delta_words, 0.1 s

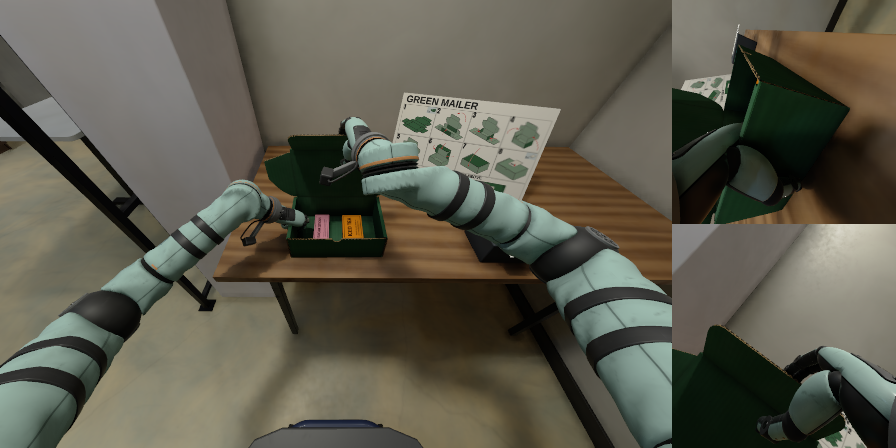R 16 239 440, -24 74 62, 0 -64 76, 45, tips 13 11 104, 17 68 106, 3 68 105. L -113 482 429, -7 91 41, -99 -3 -11, 4, tips 12 -29 104, 17 -44 105, 1 -46 105. Base. Head 0 34. Camera 1279, 0 73 68, 100 0 0

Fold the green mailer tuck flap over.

R left 1 down 12 near 17 tipaway 2 ccw 1t500500500i500500500 L left 2 down 8 away 1 tipaway 1 close 4t505471486i499518490m503512494 B500500500
